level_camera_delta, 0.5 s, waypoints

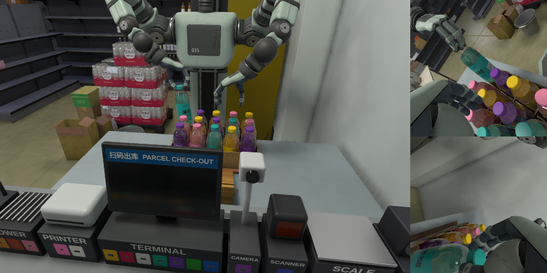R -94 272 860, 19 94 -27, 96 -12 25, 18, tips 13 24 104, 17 53 105, 3 56 106, -10 48 102. L 87 290 754, 0 100 0, 95 0 -31, 60, tips 13 -3 105, 18 -75 106, 3 -76 106, -11 -76 102. Base. Camera 468, 0 49 87, 100 0 0

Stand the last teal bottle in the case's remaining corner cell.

R503519496500500500485t500516495i500492497m501491496r500499499 L500500500500500500501t500500500i500500500m500500500r500500500
